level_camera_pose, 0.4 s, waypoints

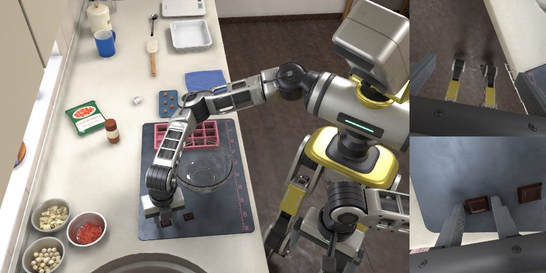R -113 992 583, 0 100 0, 96 0 29, 37. L 250 783 375, 0 100 0, -83 0 56, 110. Base. Camera 1011, 0 73 68, 100 0 0
R472748396500600500596500529037 L562696344500600500417500556110 B500500500

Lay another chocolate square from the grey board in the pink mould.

R472748396500600500596500529027
